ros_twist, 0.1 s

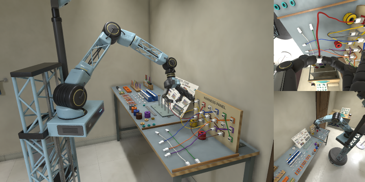R 648 338 228, 12 -41 -91, 98 18 4, 12, tips 0 -19 156, 30 126 155, 0 16 159, -30 126 155. Base. Camera 555 -997 719, -12 95 -29, 99 11 -4

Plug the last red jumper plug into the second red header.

twist: {linear: {x: 0.130, y: 0.006, z: 0.010}, angular: {x: 0.05, y: -0.05, z: 1.56}}
gripper: {position: 0.000}
thumb: {thumb_x: 0.000, thumb_y: 0.000, thumb_z: 0.000}
index: {index_x: 0.000, index_y: 0.000, index_z: 0.000}
middle: {middle_x: 0.000, middle_y: 0.000, middle_z: 0.000}
ring: {ring_x: 0.000, ring_y: 0.000, ring_z: 0.000}
cmd_vel: {linear: {x: 0.000, y: 0.000}, angular: {z: 0.00}}
